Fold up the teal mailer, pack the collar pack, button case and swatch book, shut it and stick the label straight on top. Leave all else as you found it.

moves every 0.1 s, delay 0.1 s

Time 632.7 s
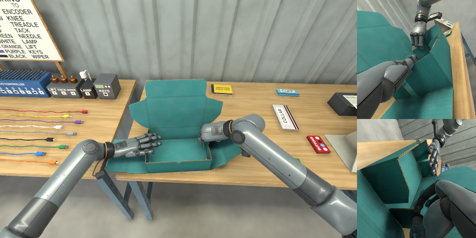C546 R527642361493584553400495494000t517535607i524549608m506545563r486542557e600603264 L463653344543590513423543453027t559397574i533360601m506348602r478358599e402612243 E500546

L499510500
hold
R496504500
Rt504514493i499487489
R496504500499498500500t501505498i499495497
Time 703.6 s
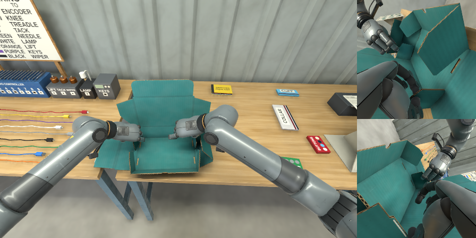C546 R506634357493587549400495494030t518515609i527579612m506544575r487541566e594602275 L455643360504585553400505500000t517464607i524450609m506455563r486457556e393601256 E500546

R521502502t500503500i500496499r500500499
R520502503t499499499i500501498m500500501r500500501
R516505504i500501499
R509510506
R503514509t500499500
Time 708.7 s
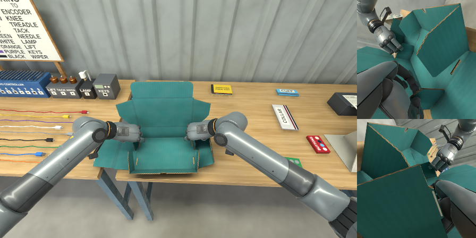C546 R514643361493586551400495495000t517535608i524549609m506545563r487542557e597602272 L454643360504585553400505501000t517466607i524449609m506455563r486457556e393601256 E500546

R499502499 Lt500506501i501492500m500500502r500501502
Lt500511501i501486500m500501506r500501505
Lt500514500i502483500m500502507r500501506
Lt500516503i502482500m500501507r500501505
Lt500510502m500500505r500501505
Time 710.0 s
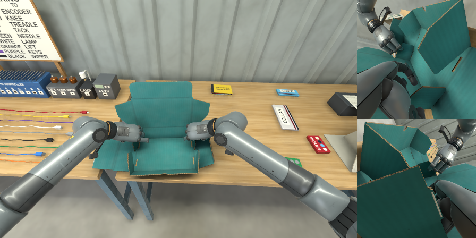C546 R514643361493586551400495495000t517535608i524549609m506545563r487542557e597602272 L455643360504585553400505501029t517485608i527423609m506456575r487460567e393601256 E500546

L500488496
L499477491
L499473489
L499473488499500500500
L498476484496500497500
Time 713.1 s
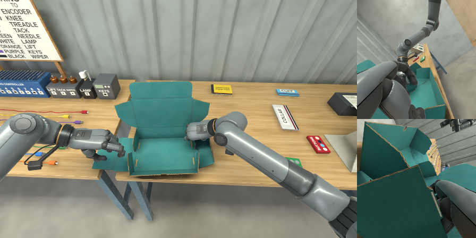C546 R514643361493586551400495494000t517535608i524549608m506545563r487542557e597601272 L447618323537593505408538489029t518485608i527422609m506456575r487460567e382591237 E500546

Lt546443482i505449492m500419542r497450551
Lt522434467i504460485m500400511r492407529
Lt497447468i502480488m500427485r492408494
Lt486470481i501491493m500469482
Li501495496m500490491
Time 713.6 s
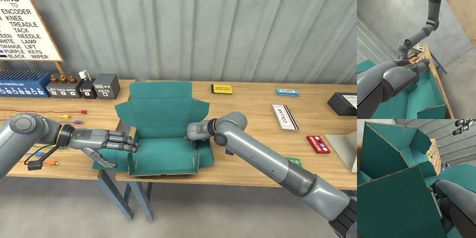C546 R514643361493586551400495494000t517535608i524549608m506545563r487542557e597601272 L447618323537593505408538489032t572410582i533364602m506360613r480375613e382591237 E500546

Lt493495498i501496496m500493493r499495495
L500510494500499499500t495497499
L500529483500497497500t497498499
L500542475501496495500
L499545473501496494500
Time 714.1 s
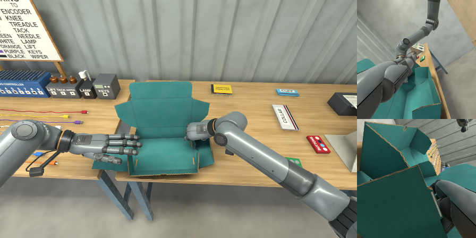C546 R514643361493586551400495494000t517535608i524549608m506545563r487542557e597601272 L447624319539592506409540487028t558397574i533358597m506347602r478356597e383593231 E500546

L499543478501495495500
L500539487501495497500
L500532499500496498500
L500523510500497499500
L501514518500496500500
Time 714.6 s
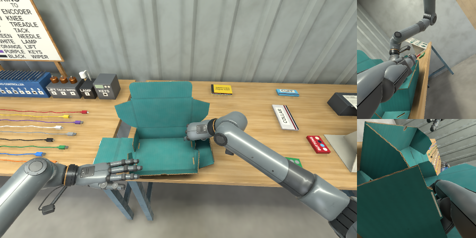C546 R514643361493586551400495494000t517535608i524549608m506545563r487542557e597602272 L447646311546588511414547480028t558397574i533358597m506347601r478356597e391599218 E500546

L501507523500495501500
L501502525500494501500
L502500526500494500500
L502500526500494500500
L501501525500494500500
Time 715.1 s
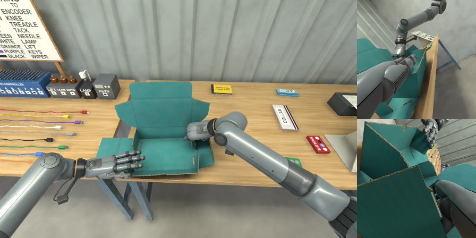C546 R514643361493586551400495494000t517535608i524549608m506545563r487542557e597601272 L448650323545588515416547472028t558397574i533358597m506347601r478356597e393604226 E500546

L501501525501495500500
L501501525501494500500
L502502524500494500500
L502504524500495500500
L501506522498496501500
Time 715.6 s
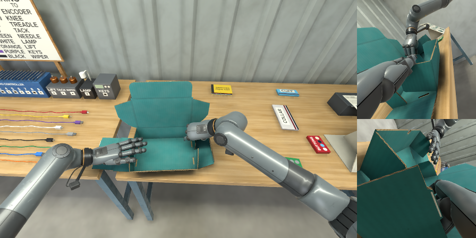C546 R514643361493586551400495494000t517535608i524549608m506545563r487542557e597602272 L449650337543588519420547463028t558397574i533358597m506347601r478356597e395607235 E500546

L500508517495497501500
L500509513493498500500
L500510510493499500500
L500509506495499500500
hold
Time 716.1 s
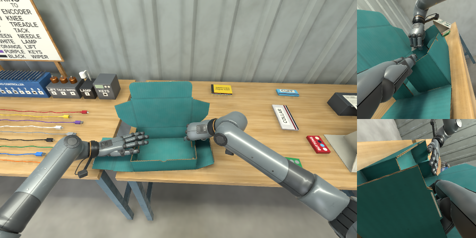C546 R514643361493586551400495494000t517535608i524549608m506545563r487542557e597602272 L449654345543590513422543456028t559397574i533358597m506347601r478356597e397607245 E500546

hold
L500506501499500501500t497499501r500501501
Lr501506506
Lr501506507
Lr500504505
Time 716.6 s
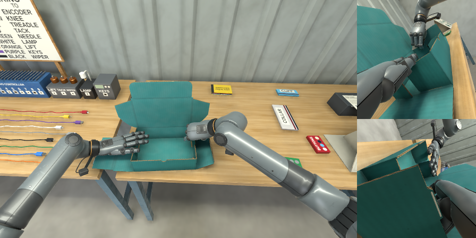C546 R514643362493586551400495494000t517535608i524549608m506545563r487542557e597602272 L449654346543589511422543455029t560397574i533358597m506347601r478356598e397608246 E500546

L499506500r500502502
Lt498500501r500503503
Lr499502502
Rt504519489i499485489r500501499 Lr499501501
hold
hold
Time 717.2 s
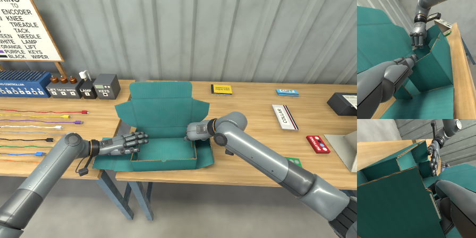C546 R514643362493586551400495494000t517536608i524549609m506545563r486543556e597602272 L449654346543589512422544455029t559397574i533358597m506347601r478358600e397608246 E500546

hold
R496502499 L500508500
R493502499 L500510500
R493502499
L499510500
hold
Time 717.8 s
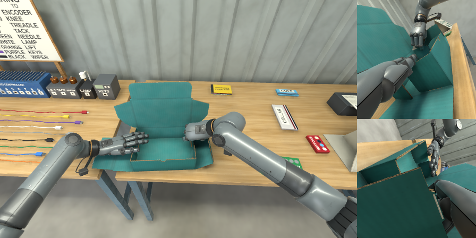C546 R513643361493586551400495495000t517535608i524550609m506545563r486543556e596602273 L449654346544589512422544455028t558397574i533358597m506347601r478358600e397608246 E500546

hold
R498502500t503515492i499488492
R500502500t501505498i500496498
Rt500499500i500501500
Rt500498500
Rt500498500i500502500
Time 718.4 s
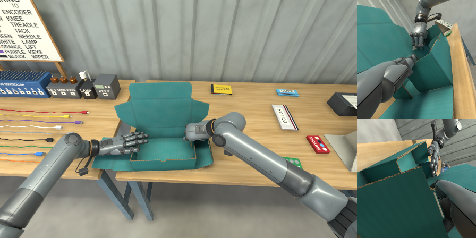C546 R513643361493586551400495494000t517534608i524550609m506545563r486543556e596602272 L449654346544589511422544455028t558397574i533358597m506347601r478358600e397608246 E500546

R499500501t500498500i500502500
R499491497t501495499i501507500m500499502r500499502
R498483492500499500500t500490499i501514500m500499505r500499505
R497479490t500487500i501517500m500500506r500499505
R498478491498500500500t500484503i502518500m500500506r500499505
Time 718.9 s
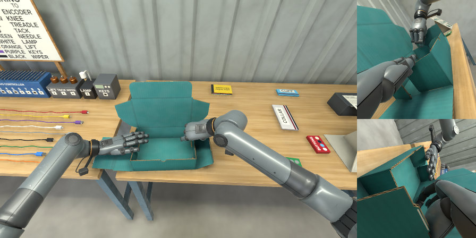C546 R512638358492586551400495493011t517526607i525562609m506544567r487542560e597601272 L449654346544589511422544455028t558397574i533358597m506347601r478358599e397608246 E500546

R499479494492500500500t500488504i501513500m500500506r500499505
R499480496486500500500t500494502m500499505r500499504
R500480498483500500500t500499499r500499503
R500480498482500501500
R500480498482500501500t500502498
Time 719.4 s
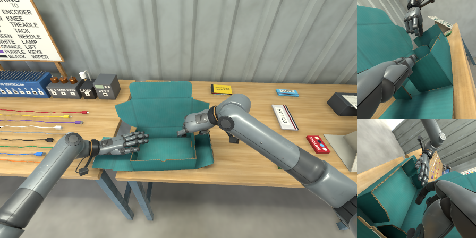C546 R512626354492594533400494495031t517513610i527577609m506543575r487540566e599596277 L449654346544589511422544455028t558397574i533358597m506347601r478358599e397608246 E500546

R501481498482499500500t500502498
R502483499482499500500
R506486500483500501500
R522490501488500505500
R539496502494499509500
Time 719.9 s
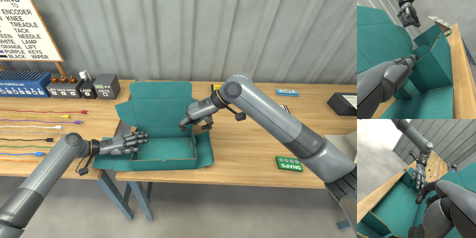C546 R515617351490600502401490496029t517515608i527577609m506543575r487540566e596590286 L449654346544589511422544455028t558397574i533358597m506347601r478358599e397608246 E500546

R549502504498500511500
R552506505499500511500
R550512505499500512500
R545519505499500513500
R536531504499500515500
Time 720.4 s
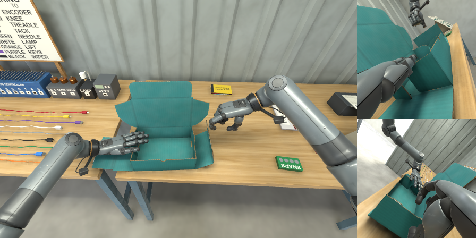C546 R540619353469595499405469497029t517515608i527577609m506543575r487540566e604591276 L449654346544589511422544455028t558397574i533358597m506347601r478358599e397608246 E500546

R527538503499500515500
R515527502499500509500
hold
R499501501500500500500
hold
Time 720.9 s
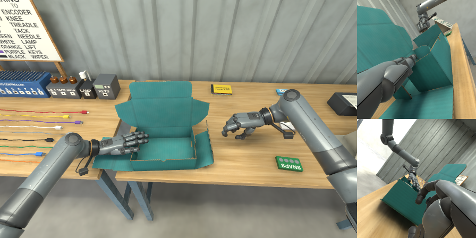C546 R549630353453588498412453497029t517515608i527577609m506543575r487540566e602596272 L449654346544589511422544455028t558397574i533358597m506347601r478358599e397608246 E500546

hold
hold
hold
R499501502
R499501503
hold
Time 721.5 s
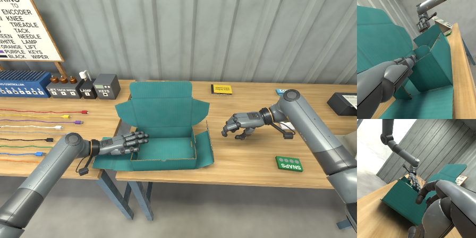C546 R549630353453588498412453497029t517515608i527577609m506543575r487540566e602596272 L449654346544589511422544455028t558397574i533358597m506347601r478358599e397608246 E500546

R500500502
hold
hold
Rt500500501i500501502m500500501
Rt500496507i500507509m500501511r500499505
Rt500487513i501517514m500511531r500502526
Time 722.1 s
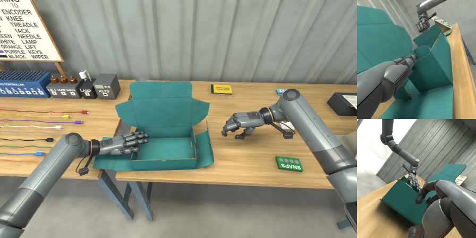C546 R549630354453588498412453497029t517515608i527579611m506543576r487540566e602596272 L449654346544589511422544455028t558397574i533358597m506347601r478358599e397608246 E500546

Rt500477513i502522511m500540545r498529550
Rt500477507i501516505m500559536r496557547
Rm500550516r496556526
Ri500504499m500523501r497535505
Rm500509499r498518498
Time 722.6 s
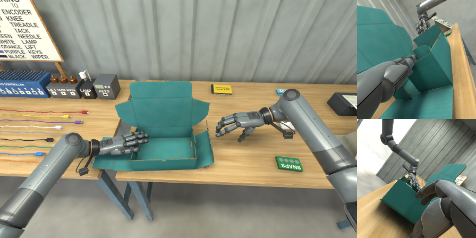C546 R549630354453588498412453497096t517488622i529604624m506603625r483597623e602596272 L449654346544589511422544455028t558397574i533358597m506347601r478358599e397608246 E500546

hold
hold
hold
Rr500501500
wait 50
R499503501t500505501i500499500m500499500r500499500
R499506500t500512502i499494501m500494500r501493500
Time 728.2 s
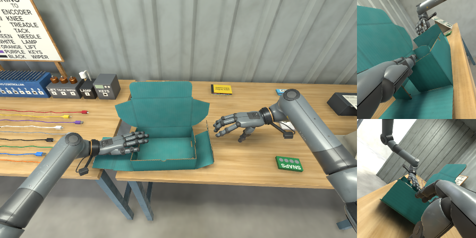C546 R549630354453588498412453497096t517488622i529603624m506607625r482607621e602596272 L449654346544589511422544455028t558397574i533358597m506347601r478358599e397608246 E500546

R499507500t500517501i499490500m500488500r501488500
R498507500500500501500t500513500i499492499m500488500r501489500
R498506500t500511500m500488500r501489500
R499506500t500511500i499494499m500488500r501489500
R499507500499500501500t500515500i499490500m500488500r501489500
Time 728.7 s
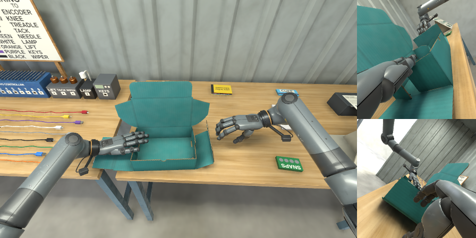C546 R549633353452588498412452497066t517508624i528590625m506590625r483591621e601597272 L449654346544589511422544455028t558397574i533358597m506347601r478358599e397608246 E500546

R499507500i499489500m500488500r501489500
R499506500t500503500i499489500m500488500r501488500
R499506500t500501500i500495500m500495500r501494500
R498506500500500501500t500501500i499495500m500495500r500495500
R498506500t500502500i500496500m500498500r500497500
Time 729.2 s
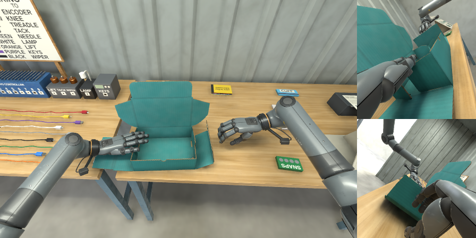C546 R548636352451587498413451497040t517519624i526576625m506575625r485576621e601598271 L449654346544589511422544455028t558397574i533358597m506347601r478358599e397608246 E500546

R499506501t500505499i500495499m500497499
R499506501t500501500i500498500m500499500
R499506500500499501500
R499507500
R499506500500500501500
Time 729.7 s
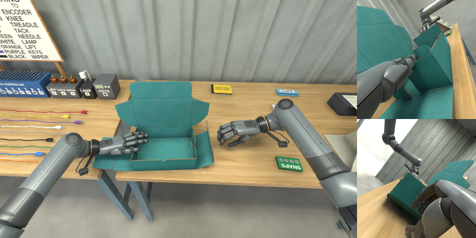C546 R548639351449586498414449496034t517521624i526572625m506572625r485573621e600600271 L449654346544589511422544455028t558397574i533358597m506347601r478358599e397608246 E500546

R498506500
R495507500
R492509500500500501500
R489510501
R487510501499500502500
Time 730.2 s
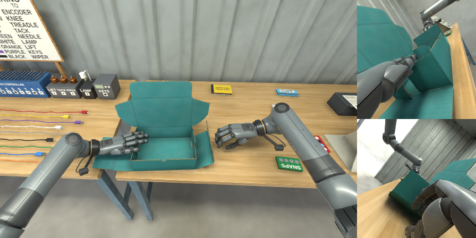C546 R545643351448585498415448496034t517521624i526572625m506572625r485573621e598601271 L449654346544589511422544455028t558397574i533358597m506347601r478358599e397608246 E500546

R482507501499500507500
R478503501500500511500
R477498501500500513500
R476495500499500513500m500502500
R476492500499500510500
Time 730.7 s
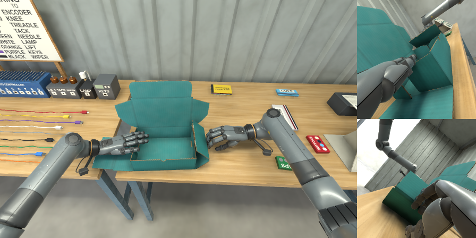C546 R534643351434575497425434497034t517521624i526572625m506571624r485573621e592605272 L449654346544589511422544455028t558397574i533358597m506347601r478358599e397608246 E500546

R478489500499500508500
R481487501500500505500
R482487501i500501500
R481488501500500498500e503499499
R480489501500500494500i500502500
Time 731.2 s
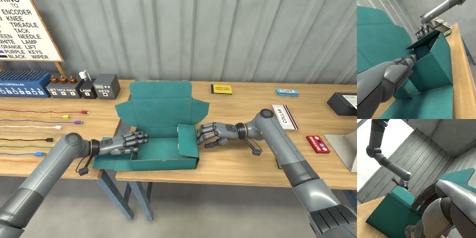C546 R522636350428569497431428497035t517521624i526572625m506573624r485573621e589608271 L449654346544589511422544455028t558397574i533358597m506347601r478358599e397608246 E500546

R479491501500500488500
R480494501500500485500m500500501
R488497501500501490500
R496499501t500501500m500499500
R500501501500500499500t500502500
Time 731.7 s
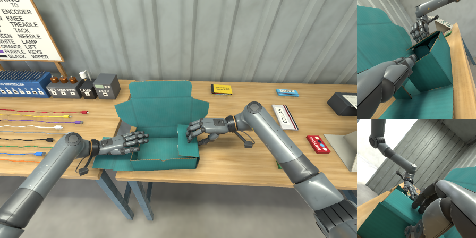C546 R515633350441581497419441497036t517520624i526573625m506573625r485573621e591606273 L449654346544589511422544455028t558397574i533358597m506347601r478358599e397608246 E500546

hold
hold
R494502502500500494500
R489504502501500487500t500502499
R489505502501500484500t500503499
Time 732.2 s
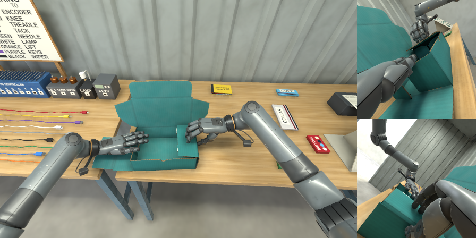C546 R514633350447585497416447497035t517520624i526573625m506572625r485573621e591605273 L449654346544589511422544455028t558397574i533358597m506347601r478358599e397608246 E500546

R491507502500500483500
R492509501500500484500
R493510501500500484500
R494514501500500484500m500501500
R495515501500500485500t500502500
